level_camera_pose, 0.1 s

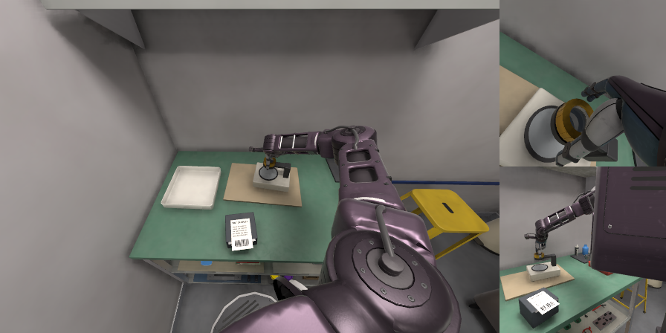R 95 561 560, 0 100 0, 28 0 96, 81, tips 12 -10 103, 20 87 105, 6 88 106, -8 34 52, -19 33 47. Base. Head -33 47. Camera 714, 0 73 68, 100 0 0
R524640390500600500528500596081t500500500i500500500m500500500r500500500l500500500 B500500500 E500500

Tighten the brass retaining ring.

Rt500501500r500500502l501500501
